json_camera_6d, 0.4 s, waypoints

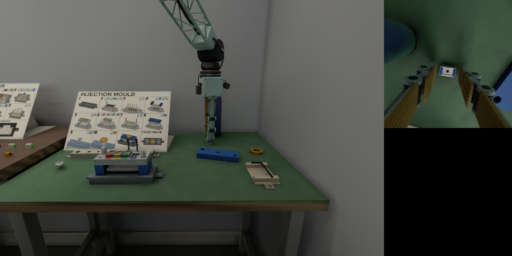R 79 17 850, 1 96 28, 12 28 -95, 46. Base. Camera 1089, -1 -96 -28
{"arm": {"position": [0.079, 0.017, 0.850], "rotation": [0.993, -0.043, 0.109, 0.117, 0.277, -0.954], "gripper": 0.046}, "base": [0.000, 0.000, 0.000]}

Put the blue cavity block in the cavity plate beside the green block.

{"arm": {"position": [0.080, 0.034, 0.855], "rotation": [0.994, -0.041, 0.101, 0.108, 0.277, -0.955], "gripper": 0.046}, "base": [0.000, 0.000, 0.000]}
